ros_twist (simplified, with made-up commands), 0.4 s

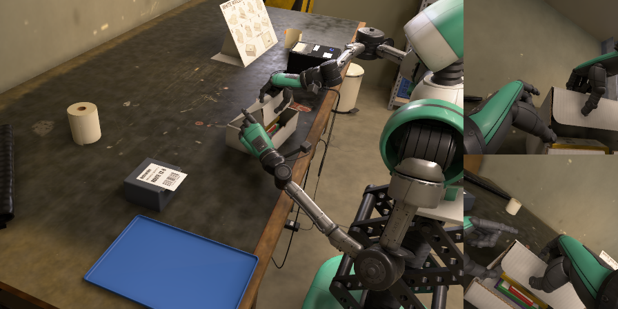R 515 -5 156, 40 4 -92, 91 8 40, 28, tips 16 13 125, 16 69 125, 6 44 70, -10 41 63, -21 39 57. L 521 80 122, 54 -82 -19, -63 -25 -73, 63, tips 16 7 123, 15 -98 126, 6 -44 74, -10 -40 66, -22 -39 60. Base. Camera 116 1040 748, 36 -73 -59, -88 -48 5

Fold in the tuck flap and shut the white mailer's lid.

right_twist: {linear: {x: -0.007, y: 0.000, z: -0.013}, angular: {x: 0.00, y: -0.03, z: 0.00}}
right_gripper: {position: 0.008}
right_thumb: {thumb_x: 0.001, thumb_y: 0.013, thumb_z: -0.002}
right_index: {index_x: 0.001, index_y: -0.010, index_z: -0.004}
right_middle: {middle_x: 0.000, middle_y: 0.000, middle_z: 0.000}
right_ring: {ring_x: 0.000, ring_y: 0.000, ring_z: 0.000}
right_little: {little_x: 0.000, little_y: 0.000, little_z: 0.000}
left_twist: {linear: {x: -0.033, y: 0.110, z: 0.042}, angular: {x: 0.02, y: 0.00, z: -0.01}}
left_gripper: {position: 0.072}
left_thumb: {thumb_x: -0.005, thumb_y: -0.001, thumb_z: -0.001}
left_index: {index_x: 0.000, index_y: 0.000, index_z: 0.000}
left_middle: {middle_x: 0.000, middle_y: 0.000, middle_z: 0.000}
left_ring: {ring_x: 0.000, ring_y: 0.000, ring_z: 0.000}
left_little: {little_x: 0.000, little_y: 0.000, little_z: 0.000}
cmd_vel: {linear: {x: 0.000, y: 0.000}, angular: {z: 0.000}}
